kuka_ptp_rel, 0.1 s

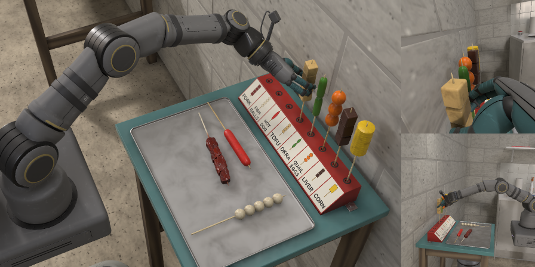R joints -21 56 -13 57 123 -58 -16, 708 -3 199, 77 -17 -61, -21 -98 0, 34, tips 12 16 105, 20 62 106, 5 62 105. Torso joints 569. Base. Camera 96 -730 1099, 27 58 -77, 91 -42 0

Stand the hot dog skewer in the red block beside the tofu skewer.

PTP_REL {A1 -1.93, A2 -1.80, A3 -2.07, A4 3.90, A5 -0.20, A6 1.61, A7 1.28}
